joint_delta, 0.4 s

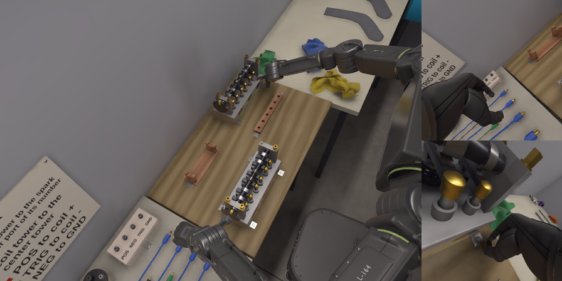R joints 54 36 -79 47 33 -62 99, 599 -425 18, 0 0 -100, 40 -92 0, 2, tips 12 28 104, 13 48 105, 5 37 58, -8 34 52, -17 34 47. L joints 112 76 -134 102 70 -32 32, 523 400 210, 1 0 -100, -100 10 -1, 20, tips 13 -17 104, 13 -62 105, 6 -36 62, -9 -34 56, -18 -33 50. Torso joints 866. Base. Camera 275 560 1108, 33 -45 -83, -88 -46 -10

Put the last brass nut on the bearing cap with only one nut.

R515586468730483436520498t502513495i502487495m500500497r500500497l500500498 L501501500500501499499501t500501500i500500500m500499500r500500500l500500500
